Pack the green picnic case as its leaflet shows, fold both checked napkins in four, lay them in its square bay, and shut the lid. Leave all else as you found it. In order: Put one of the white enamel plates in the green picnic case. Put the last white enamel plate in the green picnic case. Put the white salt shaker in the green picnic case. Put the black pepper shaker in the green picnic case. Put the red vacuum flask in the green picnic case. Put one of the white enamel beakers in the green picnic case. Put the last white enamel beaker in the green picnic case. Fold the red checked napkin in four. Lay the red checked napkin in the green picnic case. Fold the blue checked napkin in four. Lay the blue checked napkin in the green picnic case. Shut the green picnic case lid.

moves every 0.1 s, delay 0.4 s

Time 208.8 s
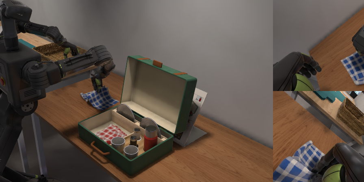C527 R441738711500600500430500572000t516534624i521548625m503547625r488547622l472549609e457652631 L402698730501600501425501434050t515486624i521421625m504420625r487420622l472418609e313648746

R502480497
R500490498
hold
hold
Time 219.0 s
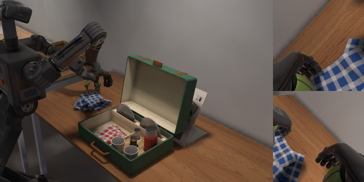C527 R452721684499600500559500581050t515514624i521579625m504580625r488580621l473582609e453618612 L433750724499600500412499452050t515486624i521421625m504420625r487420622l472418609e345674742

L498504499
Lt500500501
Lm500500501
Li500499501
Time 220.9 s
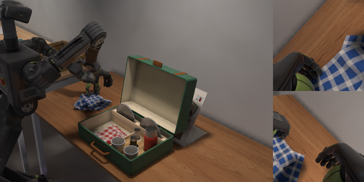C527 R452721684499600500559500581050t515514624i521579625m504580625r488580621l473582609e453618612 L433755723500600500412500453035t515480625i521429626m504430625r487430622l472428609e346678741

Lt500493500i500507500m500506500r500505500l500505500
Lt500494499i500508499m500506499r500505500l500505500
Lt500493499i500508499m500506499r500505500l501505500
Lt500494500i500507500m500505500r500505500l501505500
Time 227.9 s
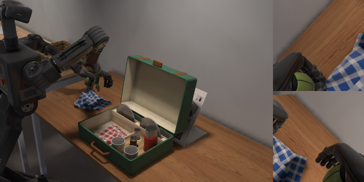C527 R452725689500600500559500581050t515514624i521579625m504580625r488580621l473582609e456624616 L427748731500600500415500448000t515462625i522450626m504449626r487454622l472451609e338673744

R495518514e504530509 L481505524501494500500
R496513510e503524506 L486503518500495500500
R498509506e502518504 L490502511500497500500
Re501510502 L495500504
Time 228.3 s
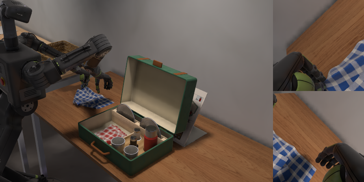C527 R451733698500600500559500581050t515514624i521579625m504580625r488580621l473582609e459637622 L417749744500600500421500439000t515462625i522450626m504449626r487454622l472451609e328672746

L498499500
R500499499
R500499499 L500498499
R500499500
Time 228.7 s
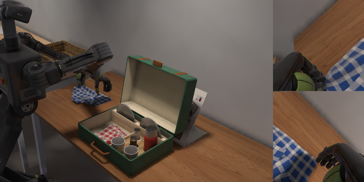C527 R450739703500600500559500581050t515514624i521579625m504580625r488580621l473582609e460647625 L411751753500600500425500434000t515462625i522450626m504450626r487454622l472451609e322672747

R501502504500502500500e500510503
R501507510500504500500e500519505
R502513516500506500500e496525512
R503515521500507500500e494532514
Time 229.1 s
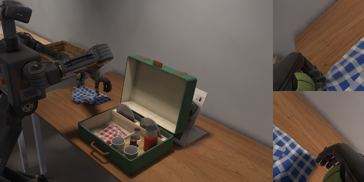C527 R450740703500600500559500581050t515514624i521579625m504580625r488580621l473582609e460648625 L410751753500600500425500434000t515462625i522450626m504450626r487454622l472451609e321672747

R503513519500506500500e494531511 Le501500500
R502510512500505500500e495524507
R501504505e497514504
hold
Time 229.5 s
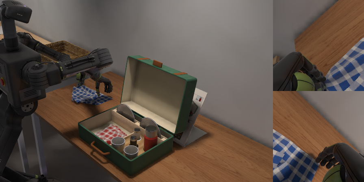C527 R451744709500600500564500577050t515514624i521579625m504580625r488580621l473582609e460654627 L411751753500600500425500434000t515462625i522450626m504450626r487454622l472451609e322672747

R500499499
hold
hold
R500500499
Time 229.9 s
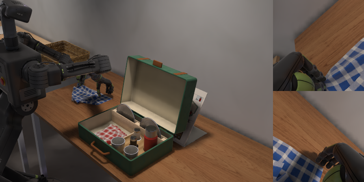C527 R451748714500600499568501573050t515514624i521579625m504580625r488580621l473582609e458664631 L411751753500600500425500434000t515462625i522450626m504450626r487454622l472451609e322671747

R500506499501500500500
R499512498
R499515498
R500514499
R500510499
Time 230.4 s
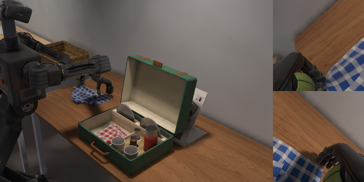C527 R452748714500600499568500573050t515514624i521579625m504580625r488580621l473582609e458665631 L410751753500600500425500434000t515462625i522450626m504450626r487454622l472451609e322671747

R500505498
R500503498
R500504498
hold
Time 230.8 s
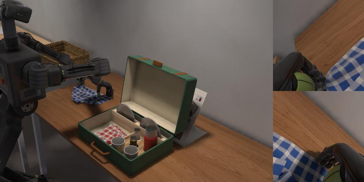C527 R451754714500600500568500573050t515514624i521579625m504580625r488580621l473582609e457669631 L410751753500600500425500434000t515462625i522450626m504450626r487454622l472451609e322671747

hold
hold
R499503498t501506500i500495500m500496500r500495500l500496500
R499503498500500500500
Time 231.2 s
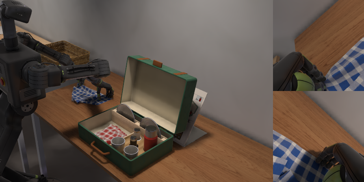C527 R452755714500600501568499573050t515514624i521579625m504579625r488580621l473582609e457670631 L410751753500600500425500434000t515462625i522450626m504450626r487454622l472451609e322671747

Ri500495500m500496500r500495500l500496500
Rt500505500i500495500m500496500r500495500l500496500
Ri500495500m500496500r500495500l500496500
Rt501505500i500495500m500496500r500496500l500496500
Rt501505500i500495500m500496500r500496500l500496500
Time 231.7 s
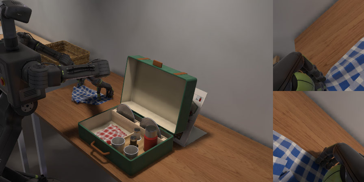C527 R451755715500600501568499573045t515516624i521576625m504576625r488576621l473579609e457670631 L410751753500600500425500434000t515462625i522450626m504450626r487454622l472451609e322672747

Rt501506500i500495500m500496501r500496500l500496500
Ri500495500m500496501r500496500l500496500
R500502497t500506500i500495500m500495500r500496500l500495500
R500503497t500506500i500495500m500495500r500496500l500495500
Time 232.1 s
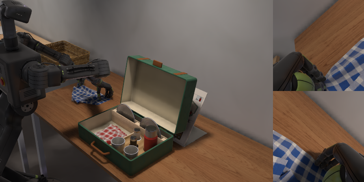C527 R451755715500600501568500573038t514518625i521570625m504571625r488571621l473574609e457670631 L410751753500600500425500434000t515462625i522450626m504450626r487454622l472451609e322672747

Rt500506500i500495500m500495500r500496500l500495500
Rt500507500i500495500m500495500r500496500l500494500
R501503498t500508500i500494500m500495500r500496500l500494500
Rt500508499i500494500m500495500r500496500l500494500
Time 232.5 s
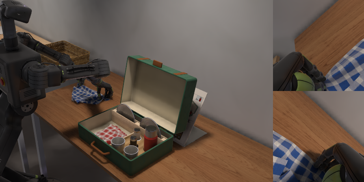C527 R451755715500600501568499573030t515521625i521565625m504567625r488566621l473569609e457670631 L410751753500600500425500434000t515462625i522450626m504450626r487454622l472451609e322672747

Rt500508499i500494500m500495500r500496500l500494500
R501502498t501508500i500494500m500495500r500496500l500494500
R500502497i500494499m500495500r500496500l500494500
R499503497t500506500i500493498m500495500r500495500l500494500
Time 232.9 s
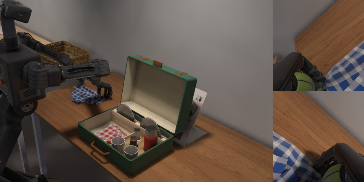C527 R451755714500600500568500573017t515527625i521558626m504559625r488560621l472561610e457670631 L410751753500600500425500434000t515462625i522450626m504450626r487454622l472451609e322671747

Rt500508499m500495499r500495500
Rt501504499i499497499m500497499r500494500
Rt501511497i499495498r500495500
Rt502518494i499491497m500496498
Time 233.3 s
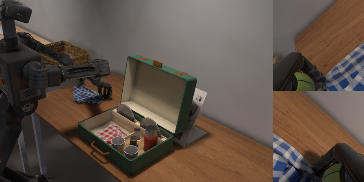C527 R451755715500600501568499573003t515534625i521552626m504553626r488555621l472553610e457670631 L411751753500600500425500434000t515462625i522450626m504450626r487454622l472451609e322672747

Rt503522492i499488495m500494497
hold
hold
hold
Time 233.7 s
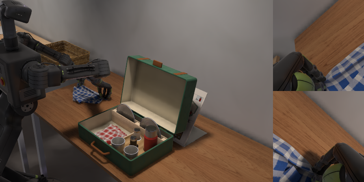C527 R451755715500600501568499573001t514535625i521551626m504551626r488549622l472549610e457670631 L410751753500600500425500434000t515462625i522450626m504450626r487454622l472451609e322671747

R500494498
R500488498
R501483499
R500483498
R499488498
hold
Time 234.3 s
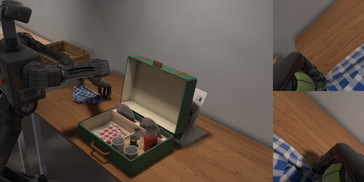C527 R451754714500600500568500573000t515536625i523551626m504551625r488547622l472549610e457670631 L410751753500600500425500434000t515462625i522450626m504450626r487454622l472451609e322672747

hold
hold
hold
R502492498 L502493498
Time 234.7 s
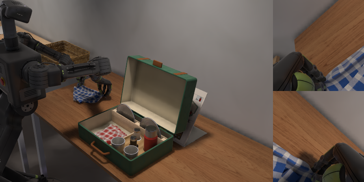C527 R451748714500600501568500573000t515536625i523551626m504551625r488547622l472549610e458667630 L410751753500600500425500434000t515462625i522450626m504450626r487454622l472451609e322671747

R504484497500501500500 L504484498
R507474496500502500500e504482497 L507473498500499500500
R508467496500503500500 L510465498
R509461496500503500500 L512459498500499500500e507481501
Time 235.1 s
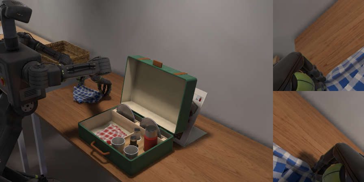C527 R451748714500600500568500573000t515536625i523551626m504551625r488547622l472549610e458666630 L410751753500600500425500434000t515462625i522450626m504450626r487454622l472451609e322671747

R510458495500503501500 L513456498500499500500e508478501
R512458495500502501500 L514456497
R513459495499502500500 L514458497
R515458497e501478492 L516457498
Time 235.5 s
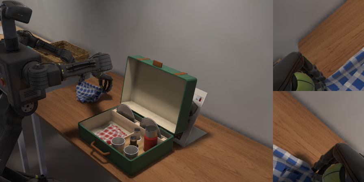C527 R454741713500600500570499572000t515536625i523551626m504551625r488547622l472549610e460660628 L413744753500600500426500433000t516462625i522450626m504450626r487454622l472451609e322668747

R517460498500501500500e501479491 L518458498
R518460498500501500500e500481492 L519458499
R518461497500501500500 L519459498
R518461497 L519459498500501500500
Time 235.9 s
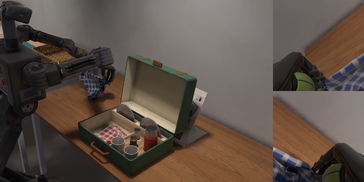C527 R459721712500600500573500569000t515536625i523550626m504551625r488547622l472549610e461650623 L419723753500600500427500432000t516462625i522450626m504450626r487454622l472451609e326659747

R516462498 L518460498
R515465498 L516462498
R514467498500501500500 L515465498e516485493
R512471498 L513470498500500500500e515486493
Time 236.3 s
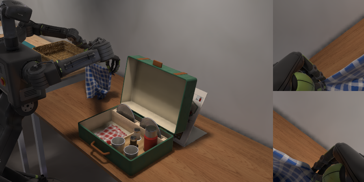C527 R465706711500600500574500567000t515536625i523550626m504551625r488547622l472549610e462642619 L426708753500600500427500432000t516462625i522450626m504450626r487454622l472451609e332651746

R510473498 L511473498e514488493
R507481498 L507480498e510492495
R504487499 L504486498
R502493499 L502492499
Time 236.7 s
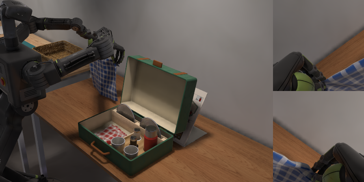C527 R473689711500600500574500567000t515536625i523550626m504551625r488547622l472549610e461637617 L435690752500600500426500433000t516462625i522450626m504450626r487454622l472451609e339645743

hold
R499499499
hold
hold
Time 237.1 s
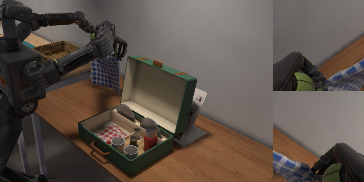C527 R477681710500600500575500567000t515536625i523550626m504551625r488547622l472549610e460634616 L438682752500600500426500433000t516462625i522450626m504450626r487454622l472451609e343641741

hold
L499499499
hold
hold
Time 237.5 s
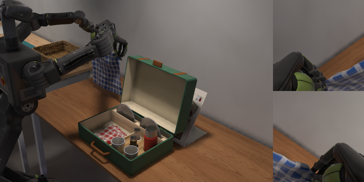C527 R477681711500600500575500567000t515536625i523550626m504551625r488547622l472549610e460634616 L439681752500600500426500433000t516462625i522450626m504450626r487454622l472451609e343640741

hold
hold
hold
hold
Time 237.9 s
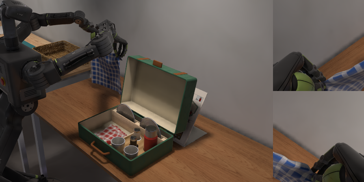C527 R477680711500600500575500567000t515536625i523550626m504551625r488547622l472549610e460634616 L439681752500600500426500433000t516462625i522450626m504450626r487454622l472451609e343640741

hold
hold
hold
hold
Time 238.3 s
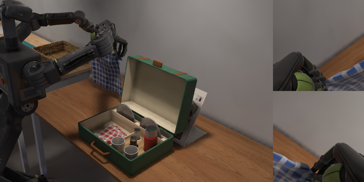C527 R477681711500600500575500567000t515536625i523550626m504551625r488547622l472549610e460634616 L439681752500600500426500433000t516462625i522450626m504450626r487454622l472451609e343640741

hold
hold
hold
hold
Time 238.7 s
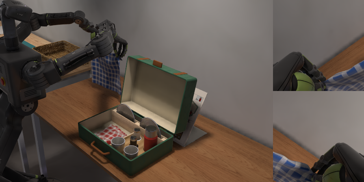C527 R477681711500600500575500567000t515536625i523550626m504551625r488547622l472549610e460634616 L439681752500600500426500433000t516462625i522450626m504450626r487454622l472451609e343640741

hold
hold
hold
hold
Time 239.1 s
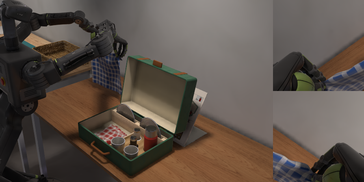C527 R477681711500600500575500567000t515536625i523550626m504551625r488547622l472549610e460634616 L439681752500600500426500433000t516462625i522450626m504450626r487454622l472451609e343640741

hold
hold
hold
hold
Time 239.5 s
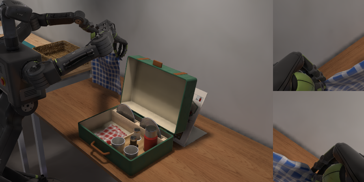C527 R477681711500600500575500567000t515536625i523550626m504551625r488547622l472549610e460634616 L439681752500600500426500433000t516462625i522450626m504450626r487454622l472451609e343640741

hold
hold
hold
R499499498 L499500499
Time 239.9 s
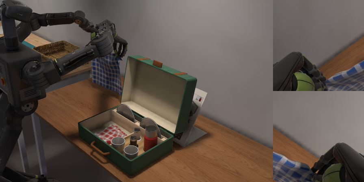C527 R477681711500600500575500567000t515536625i523550626m504551625r488547622l472549610e460634616 L439681752500600500426500433000t516462625i522450626m504450626r487454622l472451609e343640741

R497503496501500499500 L496503497
R493508493 L493508493501500499500
R487516488502500498500e504501490 L488515488502500497500
R483522484503500497500 L483521485503501497500
R479525481503500496500 L479525482503501497500
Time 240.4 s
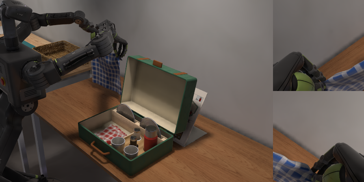C527 R477681711500600500575500567000t515536625i523550626m504551625r488547622l472549610e460634616 L439681752500600500426500433000t516462625i522450626m504450626r487454622l472451609e343640741

R477526480503500497500 L478526480503500497500
R476527478502500498500 L477527478502500497500e482509505
R476527477502500498500 L476526477502500497500
R475526476502500498500 L475525477502500498500
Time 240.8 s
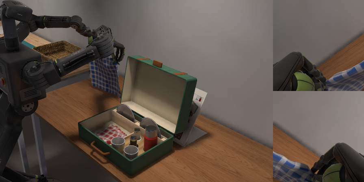C527 R472687706503600503574496567000t515536625i523550626m504551625r488547622l472549610e462634611 L434687748503600503426504433000t516462625i522450626m504450626r487454622l472451609e337643743

R475526476502500498500e504508495 L475526477502500498500
R476526477501500498500e503508499 L476526478502500498500
R477524479501500498500e502510502 L478524479
R478523480 L479523480501500499500
